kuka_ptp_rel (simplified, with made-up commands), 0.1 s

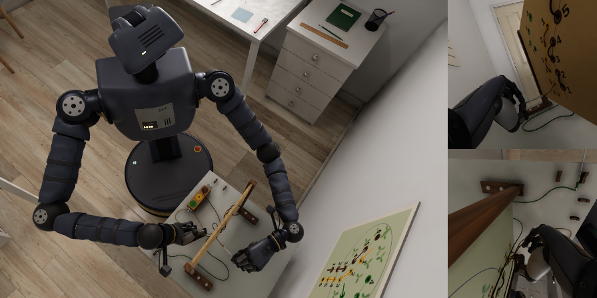R joints 68 28 -73 97 -90 61 -29, 509 80 832, -1 98 -21, 0 -21 -98, 7, tips 18 31 106, 18 63 108, 6 44 74, -10 40 66, -21 39 60. L joints 44 32 -29 64 124 -70 -64, 616 143 830, 0 -76 -65, -37 60 -71, 0, tips 17 -38 107, 19 -52 109, 6 -44 67, -10 -42 60, -21 -40 55. Torso joints 548. Base. Camera 645 14 1791, -40 20 -89, 28 96 9

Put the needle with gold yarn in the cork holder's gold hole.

R: PTP_REL {A1 -0.17, A2 -1.00, A3 -0.46, A4 -0.43, A5 -0.78, A6 -0.46, A7 0.59}
R: GRIP(8.1)
L: PTP_REL {A1 -0.81, A2 -0.13, A3 0.03, A4 0.55, A5 -0.05, A6 0.22, A7 -0.25}
L: GRIP(0.2)
